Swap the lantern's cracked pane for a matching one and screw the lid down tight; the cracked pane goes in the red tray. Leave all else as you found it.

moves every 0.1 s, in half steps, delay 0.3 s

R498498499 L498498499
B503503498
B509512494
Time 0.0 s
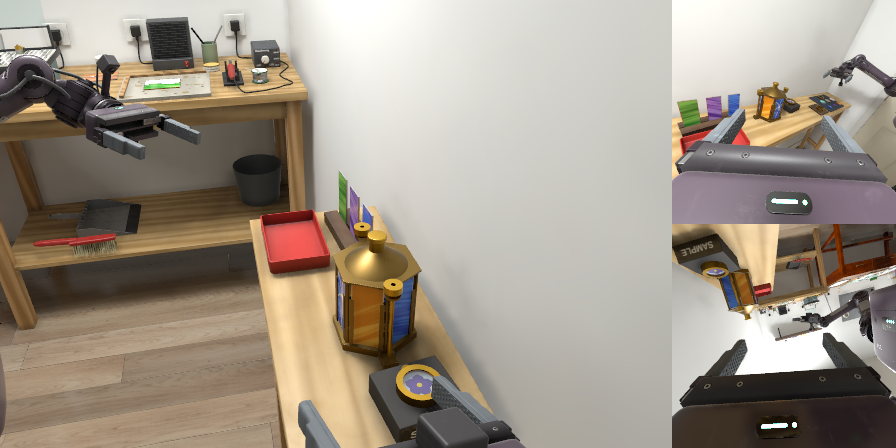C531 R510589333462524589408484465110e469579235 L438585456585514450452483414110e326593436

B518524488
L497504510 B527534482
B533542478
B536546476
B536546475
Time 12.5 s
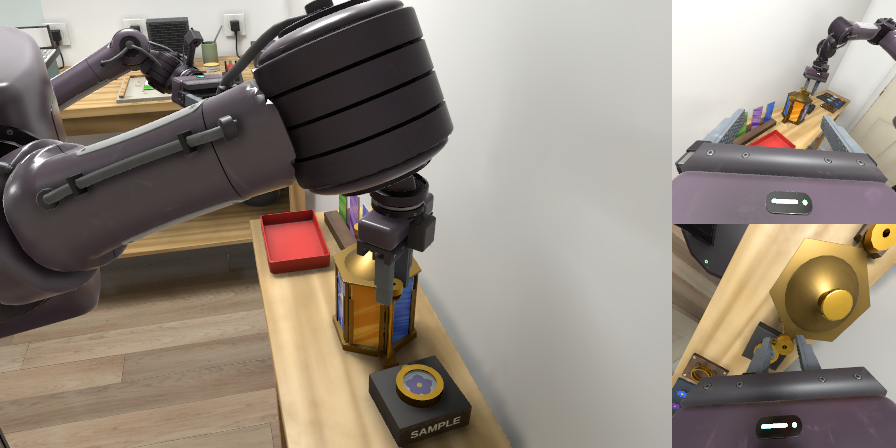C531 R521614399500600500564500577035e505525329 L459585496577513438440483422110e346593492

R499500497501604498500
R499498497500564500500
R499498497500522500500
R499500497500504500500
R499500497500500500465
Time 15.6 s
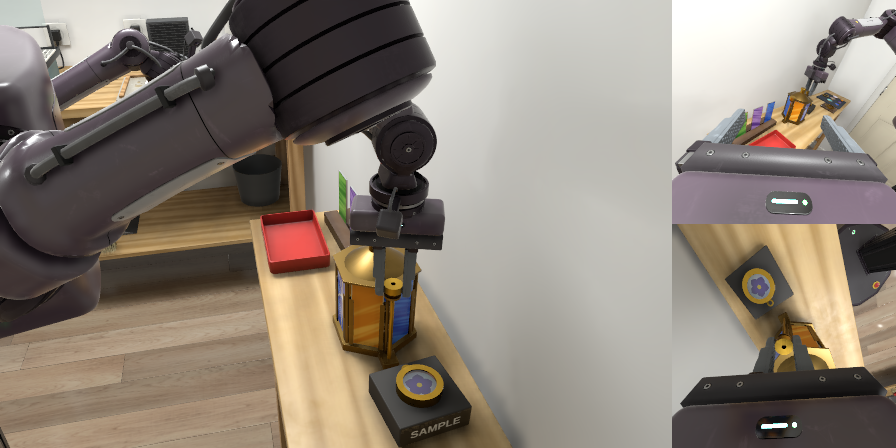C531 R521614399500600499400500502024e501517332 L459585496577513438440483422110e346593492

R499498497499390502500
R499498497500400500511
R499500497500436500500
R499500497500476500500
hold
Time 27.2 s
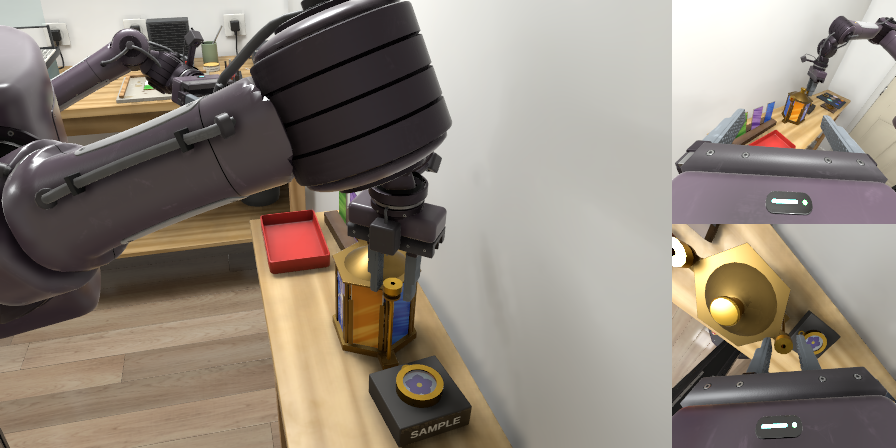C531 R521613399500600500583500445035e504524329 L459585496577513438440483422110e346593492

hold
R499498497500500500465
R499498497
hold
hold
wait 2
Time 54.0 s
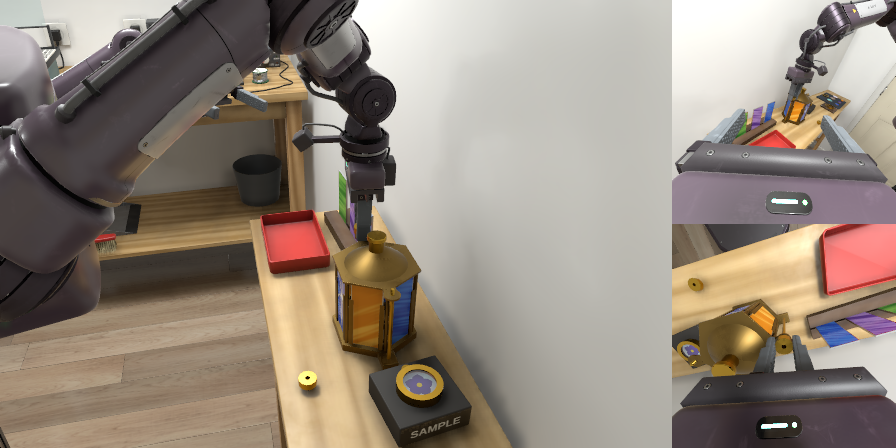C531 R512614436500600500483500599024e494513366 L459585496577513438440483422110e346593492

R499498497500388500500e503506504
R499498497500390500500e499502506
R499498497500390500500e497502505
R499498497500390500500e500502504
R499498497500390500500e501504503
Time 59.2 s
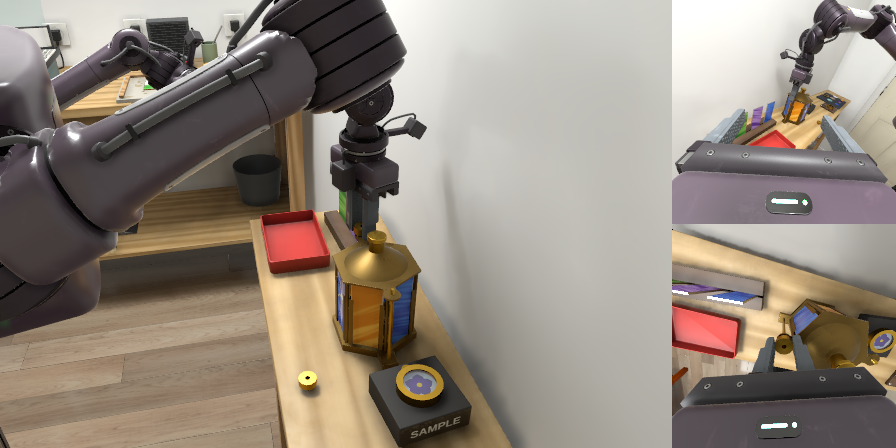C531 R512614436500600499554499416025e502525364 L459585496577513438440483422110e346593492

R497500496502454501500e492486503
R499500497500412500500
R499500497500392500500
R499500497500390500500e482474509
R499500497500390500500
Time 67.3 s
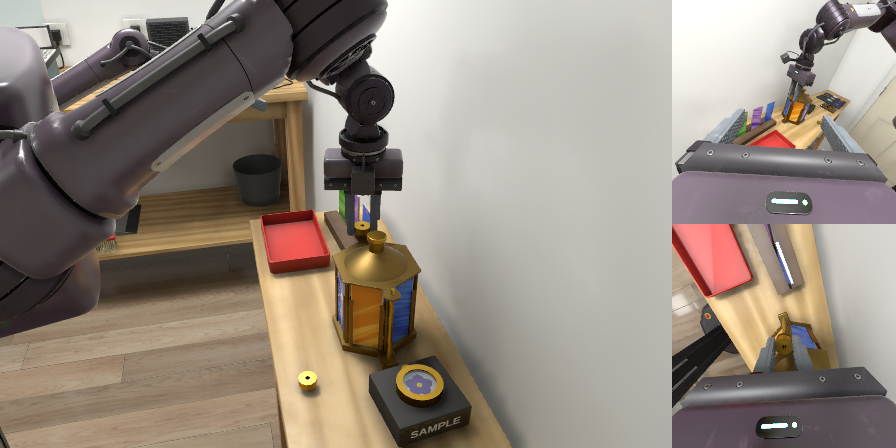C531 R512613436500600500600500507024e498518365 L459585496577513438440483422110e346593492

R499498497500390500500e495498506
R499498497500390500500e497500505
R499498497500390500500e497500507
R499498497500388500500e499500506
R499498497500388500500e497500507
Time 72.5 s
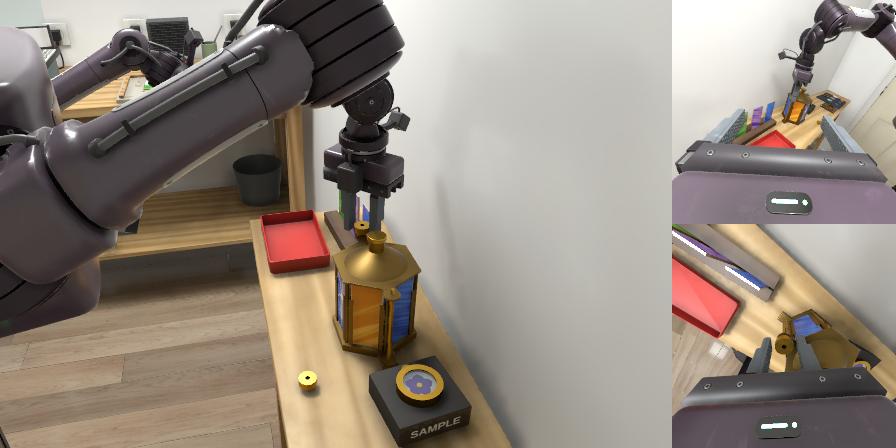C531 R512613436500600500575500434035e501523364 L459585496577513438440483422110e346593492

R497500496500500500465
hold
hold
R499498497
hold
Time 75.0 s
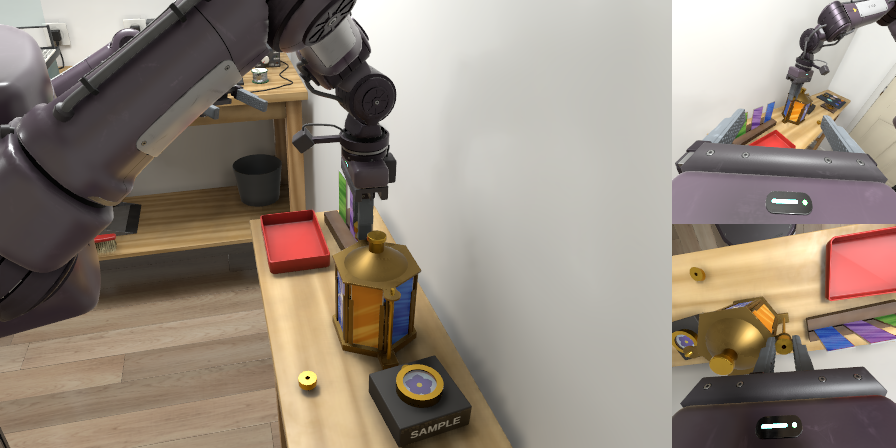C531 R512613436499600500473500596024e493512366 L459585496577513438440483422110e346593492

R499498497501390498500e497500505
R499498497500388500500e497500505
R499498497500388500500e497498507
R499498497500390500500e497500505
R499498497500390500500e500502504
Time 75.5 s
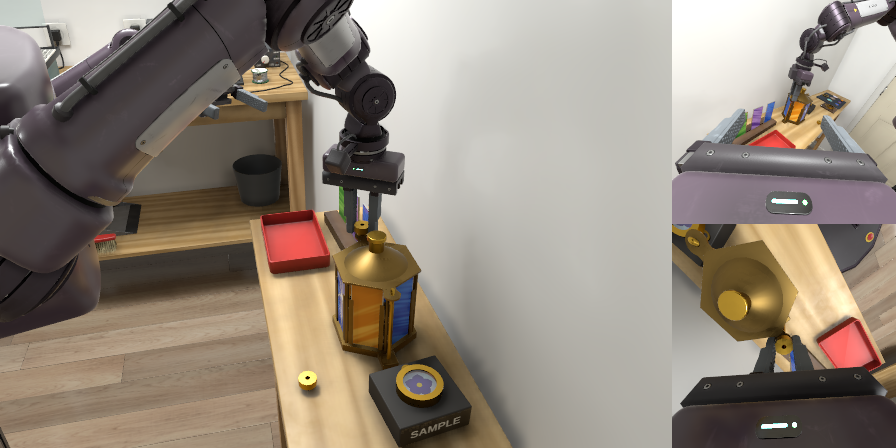C531 R512613436500600500403500525024e493512367 L459585496577513438440483422110e346593492

R499498497500388500500e501502503
R499498497500388500500
R497498496500396500500e485490508
R497496496500432500500
R499494497500466500500
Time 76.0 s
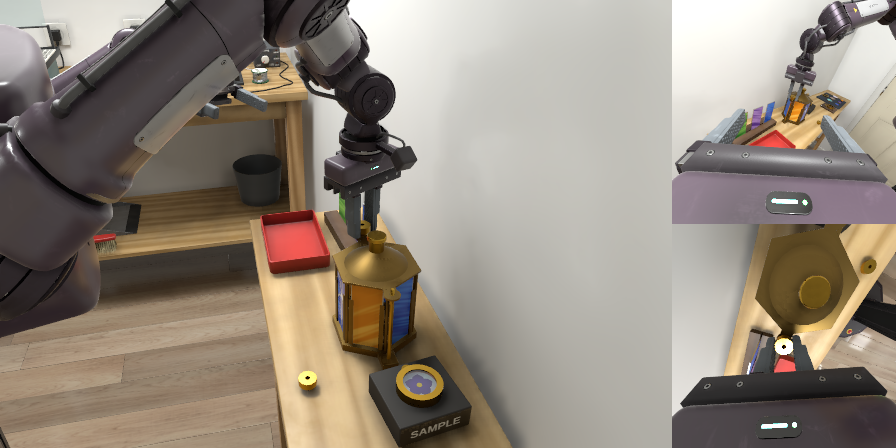C531 R512613436500600500430500428024e493512367 L459585496577513438440483422110e346593492

R499490497500478500500
R500488496500478500500
R500490496500480500500
R497492496500486500500
hold
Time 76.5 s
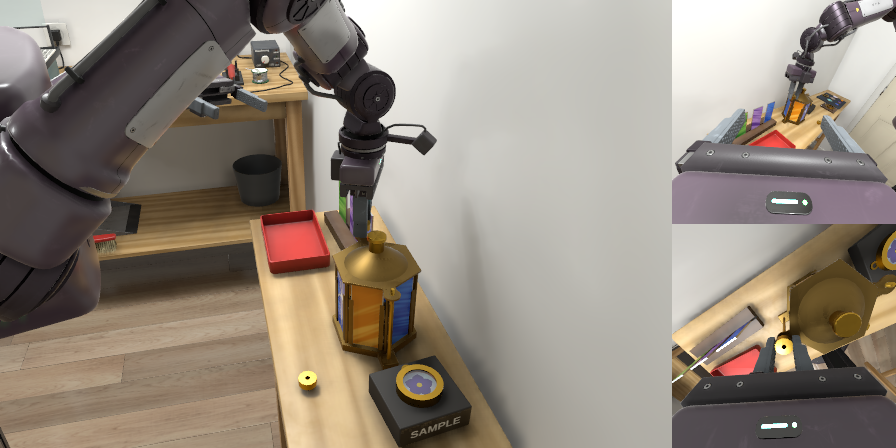C531 R512612436500600500481500402024e489509368 L459585496577513438440483422110e346593492

R499496497500498500500
hold
hold
R479490501500494500500
R459486507500486500500
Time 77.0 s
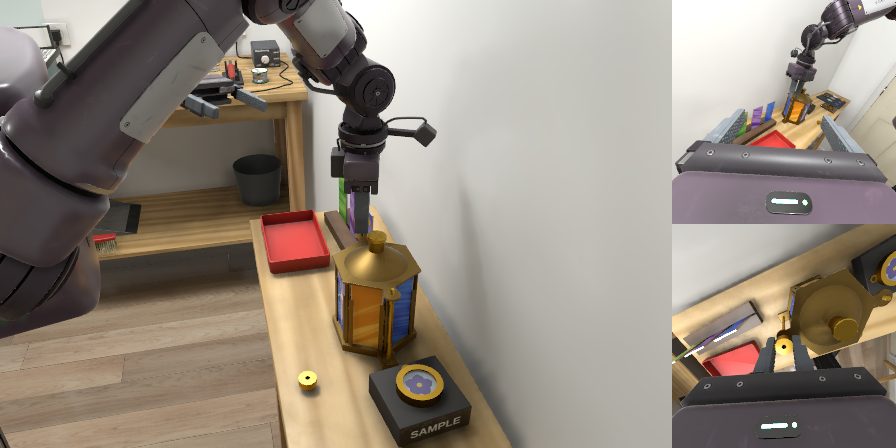C531 R511610436500600500492500400024e488507368 L459585496577513438440483422110e346593492

R440508514503478499500
R429538515502472501500
R433562515500472500500
R443574513500474500500
R450574512502476501500
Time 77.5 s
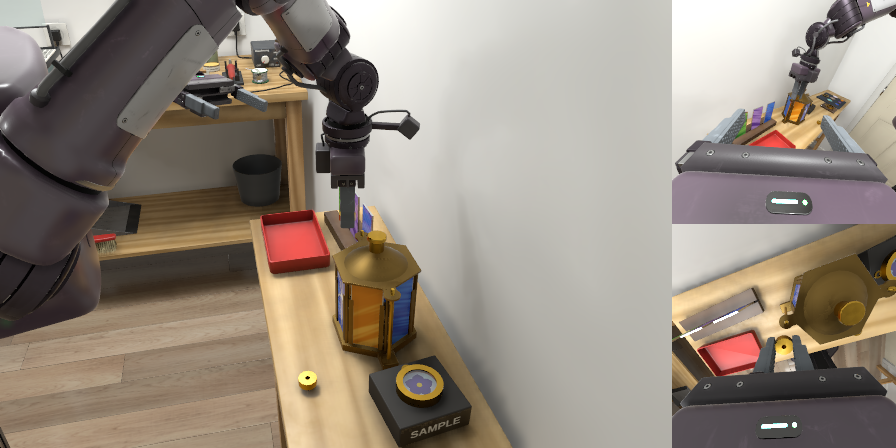C531 R504610438500600500502500400024e486506368 L459585496577513438440483422110e346593492

R454570509502480501500
R457562506500482500500
R464554505500484500500
R476548504502488501500
R484544501502492501500
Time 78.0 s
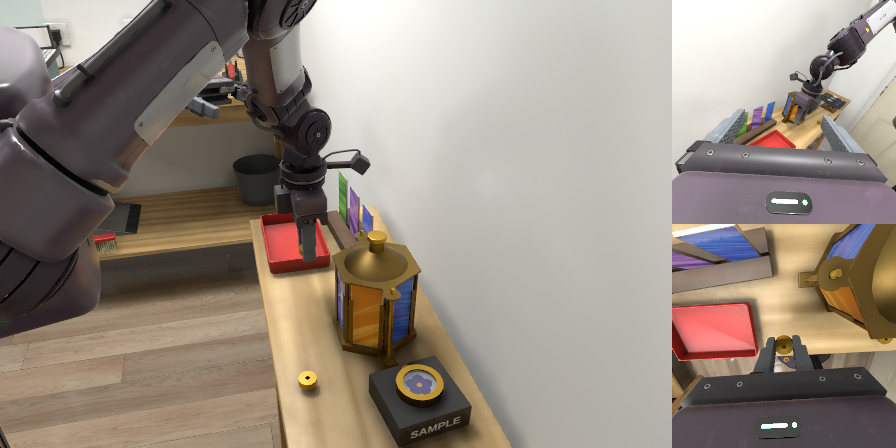C531 R488629442500600500526500403024e487513378 L459585496577514438440483422110e346593492

R492538498
R499530497501500498500
R499520497
R498510499500500500519
R499504497
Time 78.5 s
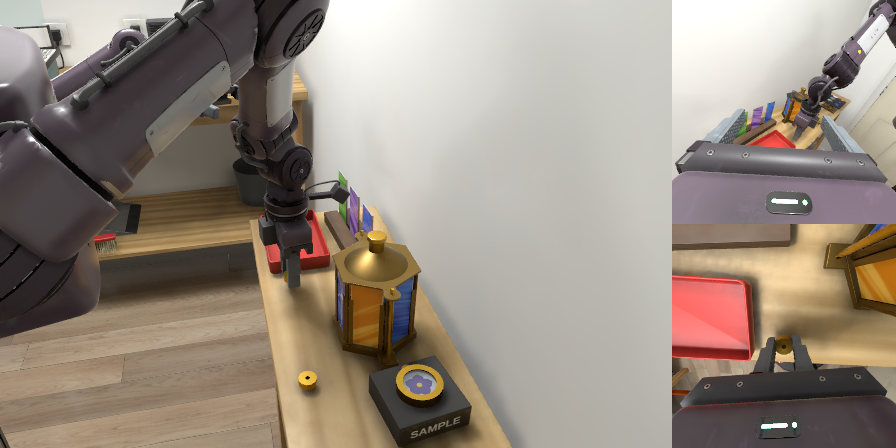C531 R482643443499600500536501407024e487521385 L459585496577513438440483422110e346593492

R500500496500502500500
hold
hold
hold
hold
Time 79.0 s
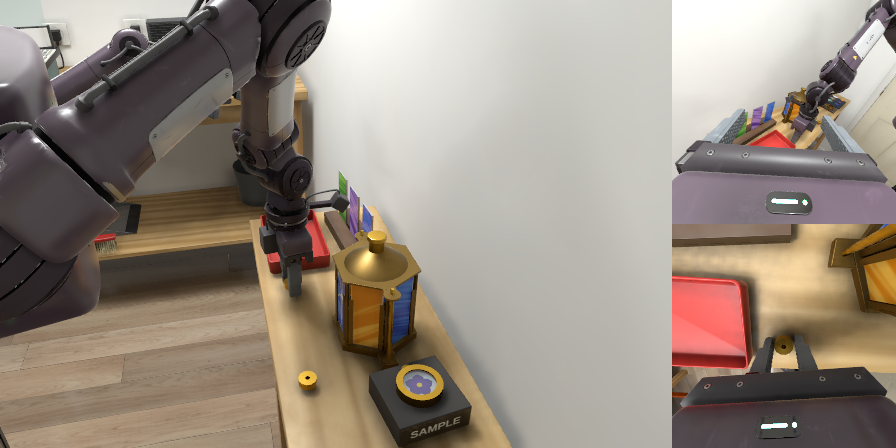C531 R482646443500600500535500406037e487523387 L459585496577513438440483422110e346593492

hold
R499476497
R502448496502500496513
R510426489506498487500
R516412481511496477500
R522406477516494472500
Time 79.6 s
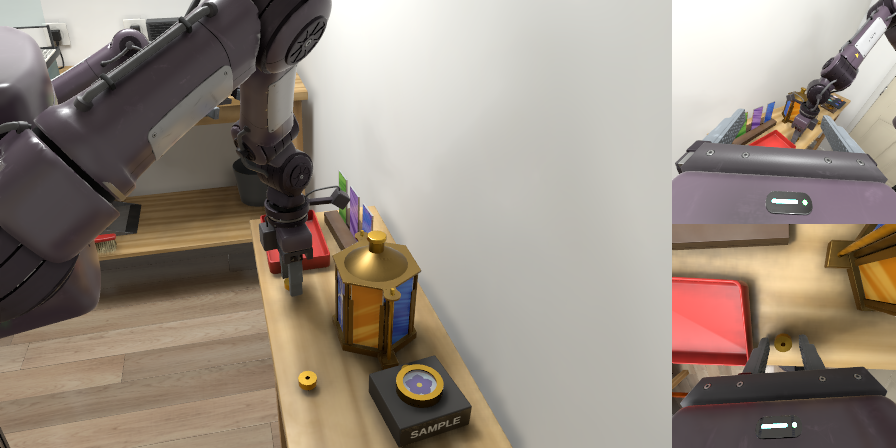C531 R483643443500600500535500406043e487522386 L459585496577513438440483422110e346593492

R526408473515492469500
R532416466515494469500
R536424462515494469500
R542434454514494467500
R546444445514494467500
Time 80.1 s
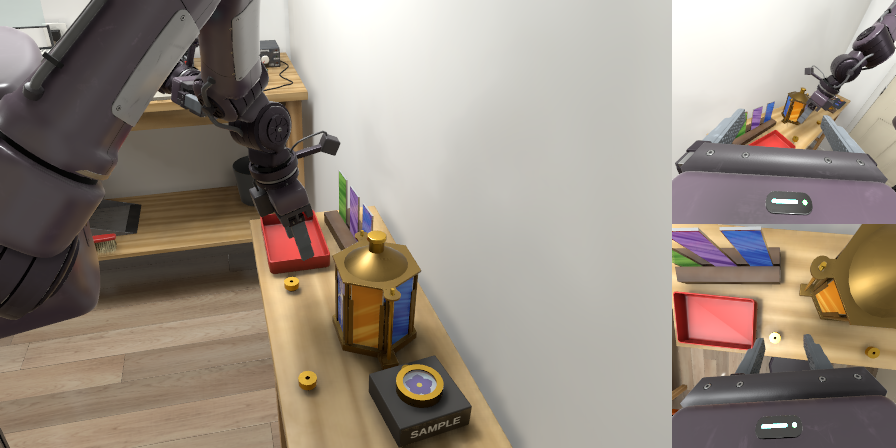C531 R488619438523596513540503408056e481504373 L459585496577513438440483422110e346593492

R547454443512494470500
R546462442510496474500e509490440
R540468448509496476500e528504442
R537474456508496479500e530512446
R529478463506498483500e529516454
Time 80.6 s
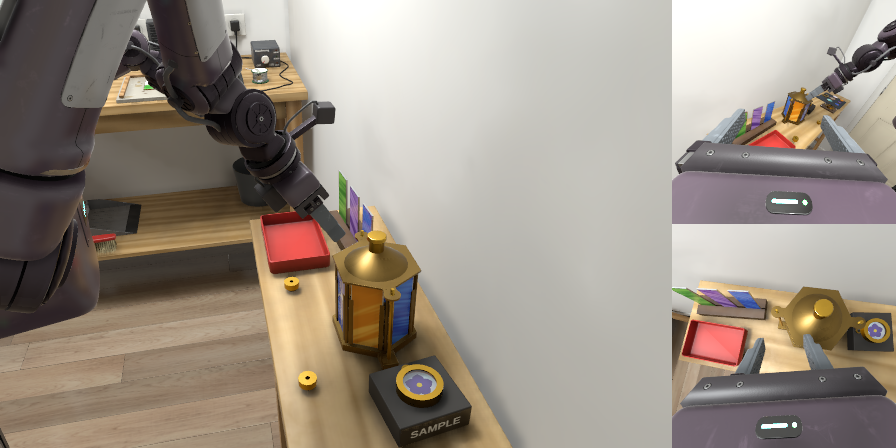C531 R501603425548583527546502411056e474492356 L459585496577513438440483422110e346593492

R521482470506500487500e527518462
R512488479504500491500e522516473
R509492486501498494500e517514484
R503496493e510508494
R500498496501500498500
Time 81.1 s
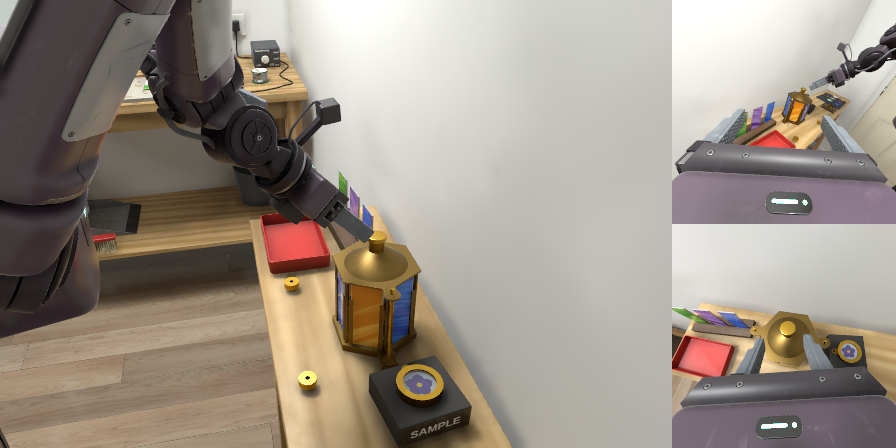C531 R509597415560572534548501412056e481495340 L459585496577513438440483422110e346593492

hold
hold
R513514506
R527530513500502500500
R532536516
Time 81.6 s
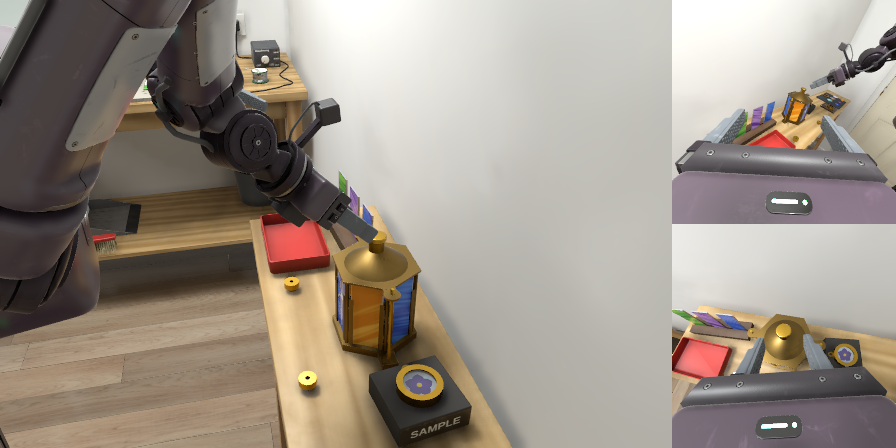C531 R510597414562571534549500413056e484496338 L459585496577513438440483422110e346593492

R531534515
R522526510
R513516504502500501460
R506508501502502501460
R501502498502502501460
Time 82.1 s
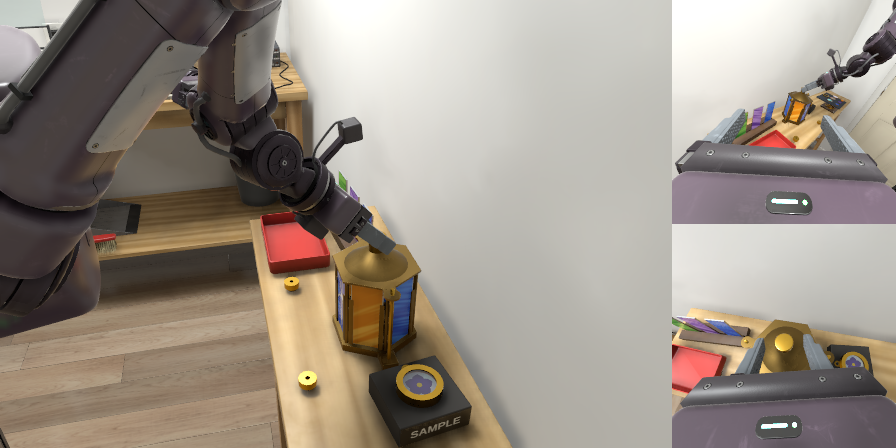C531 R517605418562571534548500412056e489501344 L460585496577514438440483422110e346593492

hold
R499498497500500500460
hold
hold
hold
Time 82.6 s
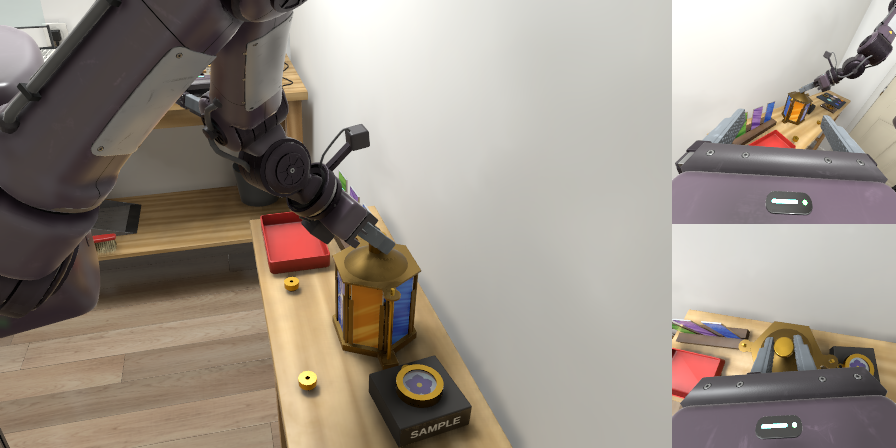C531 R518606419562571534547501412027e491503345 L459585496577513438440483422110e346593492

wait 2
R499488497 L509504476507504503460
R499480497 L523512451515508505460
R499472497500498500500 L535518426523514509460
R499466493500500500500 L542522412528518511500
R509462477501506498500 L547524407532518513460
R515464463501510498500 L544524412530516512460
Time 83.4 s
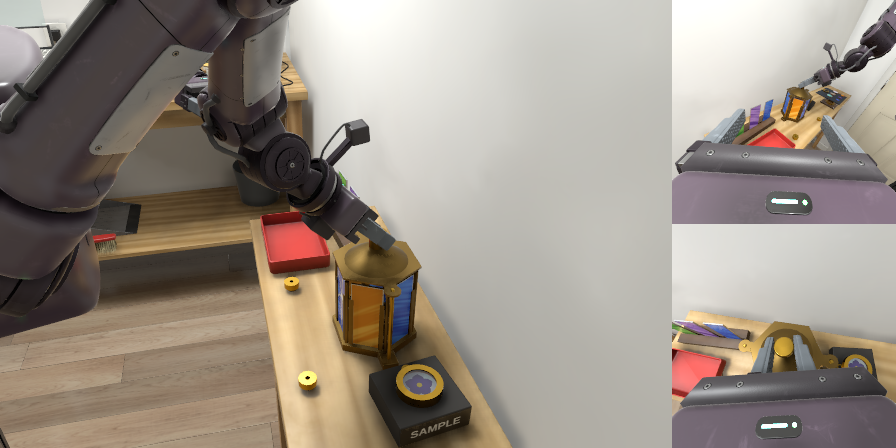C531 R518604419562571534547501412027e490502344 L462587491575518437438486423110e347592494

R516476461500512500500 L531518435523512509460e529416545
R515490465500510500500 L520510454513508504472e520418532
R511498468500510500500e509510482 L513508468510506503500e517420524
R513498468500510500500e516518476 L511508477509502504500e525474517
R514498467500510500500e513518477 L512506475509504504500e539534507
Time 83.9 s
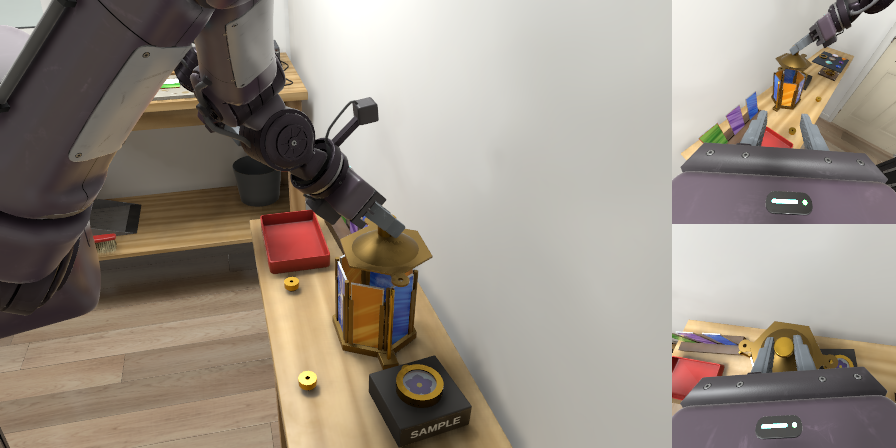C531 R521596413564571530542501409027e487499335 L474593469562542434428497431040e355574507

R515498465500510500500e508512479 L514506467510508503500e554554508
R522498450500516500500e516524466 L522512450514510507500
R531498431501522498500e516530452 L532518433520514509500
R540500417501524498500e514536443 L541520420524520509500
R543498410500528500500e511540439 L544520412527522513500e652512497
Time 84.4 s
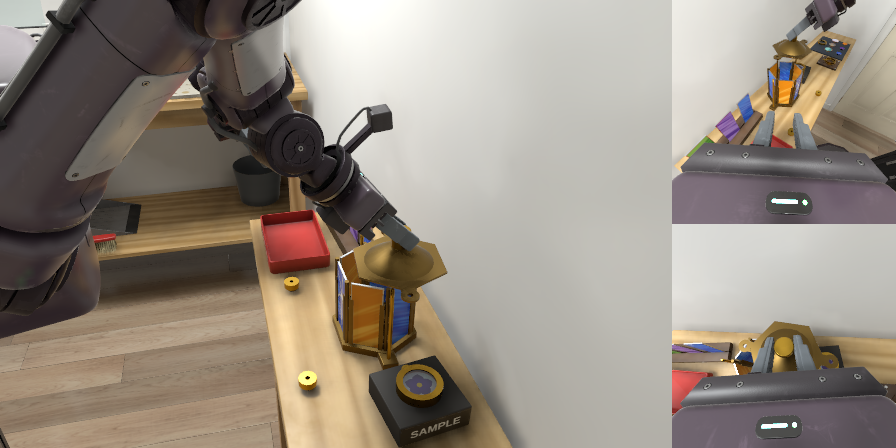C531 R525596405566571524533500406027e489502329 L478595462557550435424501435027e363571511

R538498416500526500500 L544520408527524513500e649472494
R527498433500520500500 L542520412525524512500e644454482
R514496458500514500500 L540520417523524513500e633440473
R503496484 L537520422523522513500e622428463
L533518431520520509500e605426457
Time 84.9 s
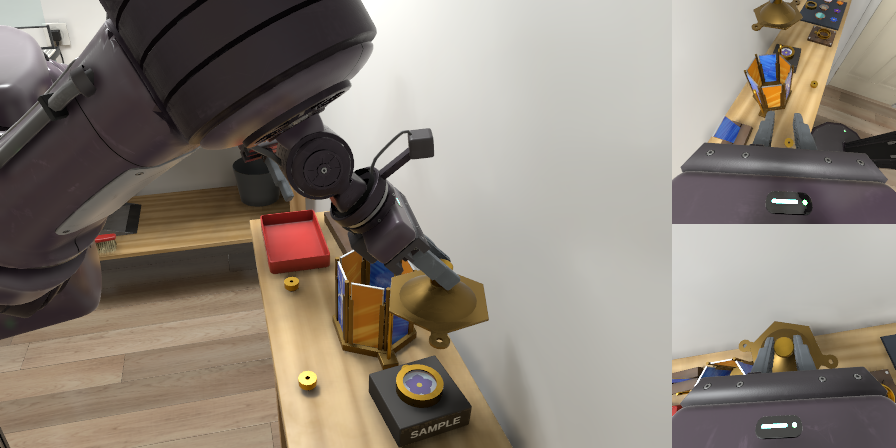C531 R536596384570571508511501401027e492511314 L490601440538569439413504451027e400579511

L528514442516516508500e583432456
L522510453514514507500e570436456
L518508462511512505500e553450459
L513506473507508503500e536464466
L509502482505504503500e527484475
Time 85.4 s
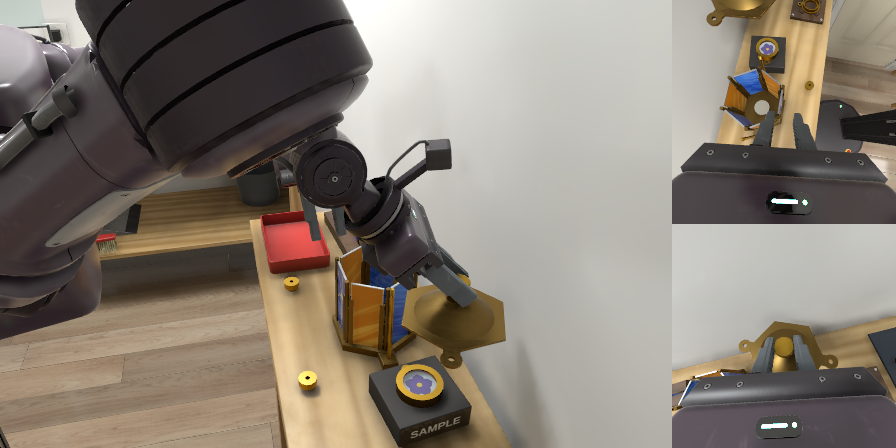C531 R539596378570572504505500400027e491512311 L501607420518584448405502470027e430561501

L502500492504502502500e516492485
L497500496
hold
hold
hold
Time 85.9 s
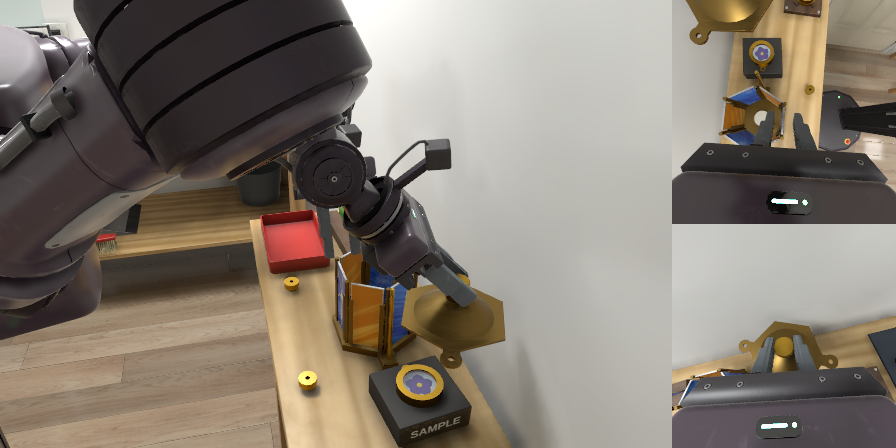C531 R539596378570572504505501400027e491512311 L504609413511588454403500477027e440552493

hold
R495496502 L495498502
hold
R496496505
R496496503
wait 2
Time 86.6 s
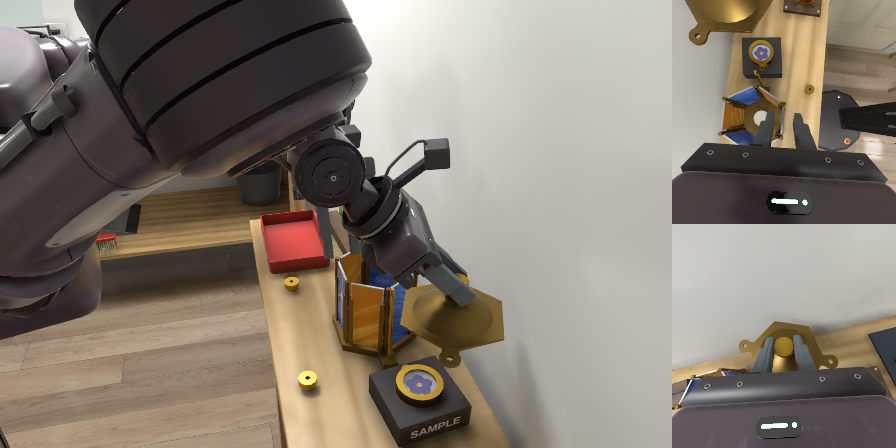C531 R538596379570572504505501400027e491512311 L504609413511588454403500476027e440552493

L497516501
L497534501498502499500
L497544501
L497542501
L497532501
L498520499501500498474
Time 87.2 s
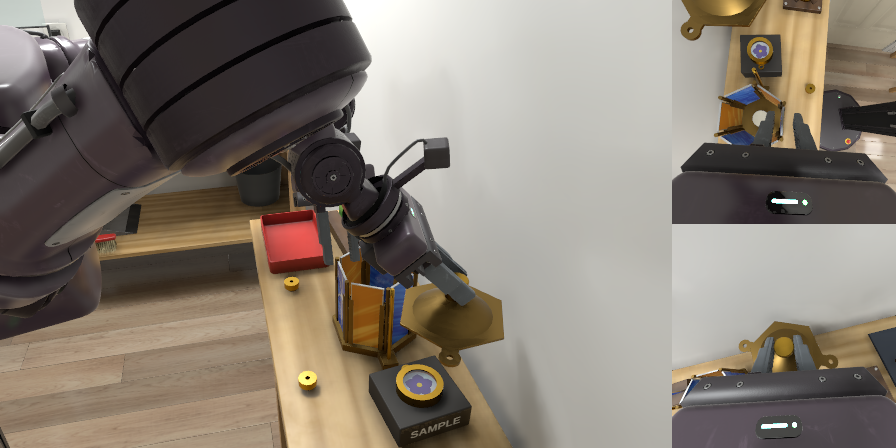C531 R538596379570572504505501400027e491512311 L504613413511588453403500477027e440554493

hold
L496502500
hold
hold
hold
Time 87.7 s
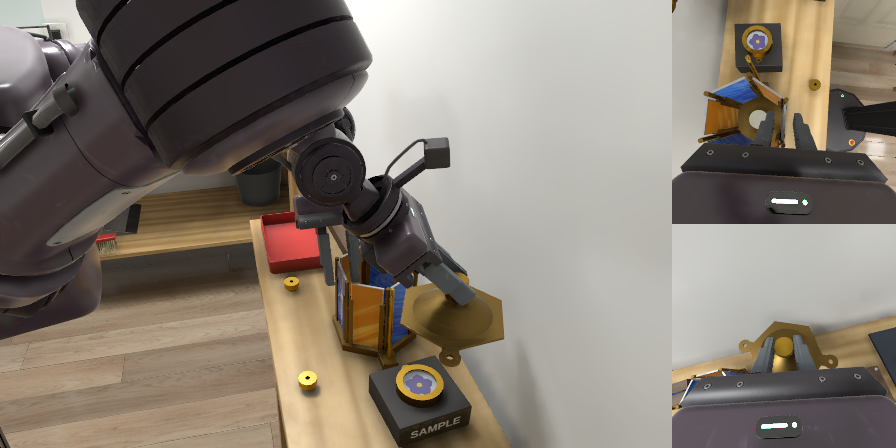C531 R538596379570572504505501400027e491512311 L505620413511588453403500478026e440558493

hold
hold
L497480501
L497462501
L497444501
L496430500
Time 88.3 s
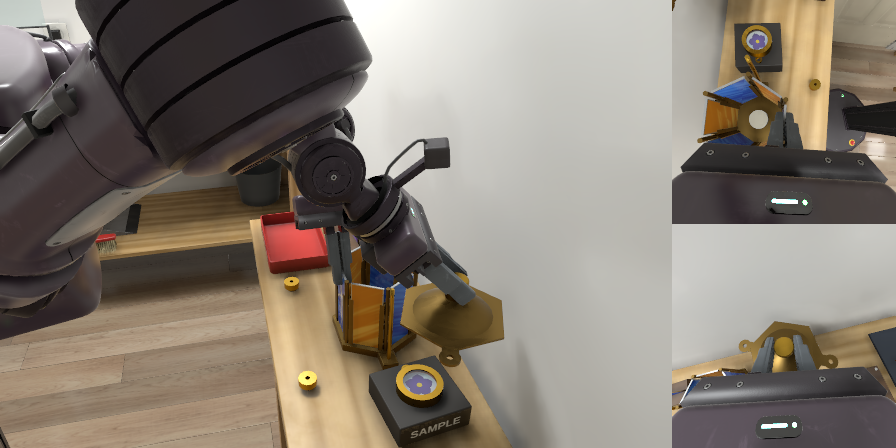C531 R538596379570572504505501400027e491512311 L504620413511588453403500477002e439558493

L497418501e499444497
L496414503499498502500e495432496
L493412510499494502500e486434502
L491418520497486501500e479448508
L485440535496476505500e467468522
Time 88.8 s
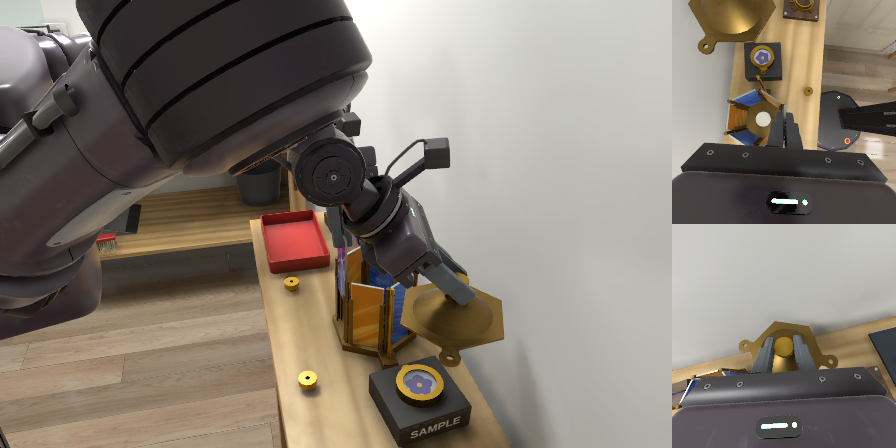C531 R538596379570572504505501400027e491512311 L505602413511588453403500477002e439549493

L481464549495468506500e456480532
L480480550493466505500e451494537
L481488549493466505500
L479496548492466507500
L480504546492466507500
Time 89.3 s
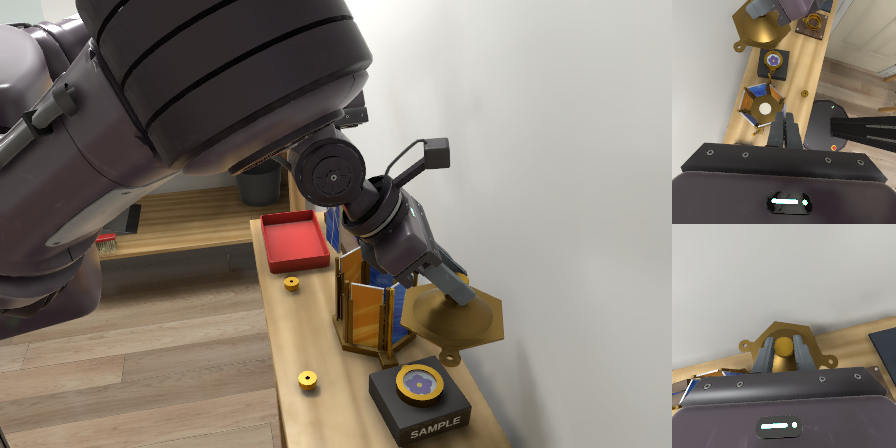C531 R538596379570572504505501400027e491512311 L502586422518586453409496458002e431537498

L482514547490466506500
L482522547488466506500
L483528545488466506500
L481528544488468506500
L481528544490468506500
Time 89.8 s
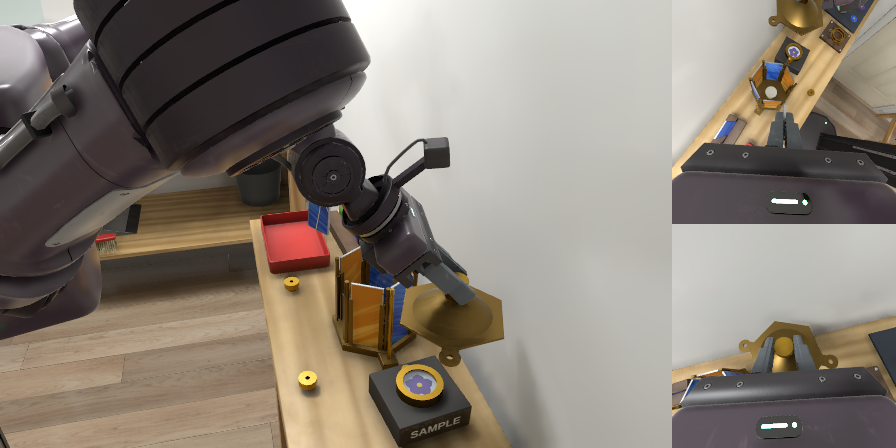C531 R538596379570572504505501400027e491512311 L497588435528584453428486432002e418541507

L483528545490466506500
L483530545488466507500
L483530545486468507500
L483528545487468505500
L484528543485468504500
